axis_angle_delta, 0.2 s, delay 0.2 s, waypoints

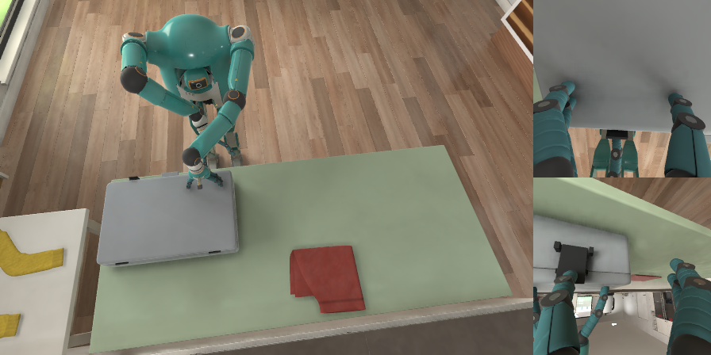R 463 68 121, 68 31 -67, -42 91 -1, 126, tips 0 -74 146, 12 74 146, -12 74 147. L 597 0 136, 6 1 -100, 2 -100 -1, 126, tips 0 76 145, 12 -73 146, -12 -75 146. Base. Camera 1106 226 1269, -41 5 -91, 11 99 0

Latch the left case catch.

right position: -0.5 -0.1 0.0; rotation: 0.11 -0.37 0.92 1.8; thumb: 0.0 -0.3 -0.1; index: 0.0 0.1 0.0; middle: 0.0 0.0 0.0
left position: 0.0 0.0 0.4; rotation: 0.81 0.57 0.15 0.7; gripper: 11.4; thumb: 0.0 -1.0 0.4; index: 0.0 0.0 0.1; middle: 0.0 1.7 0.5
base: 0.0 0.0 0.0
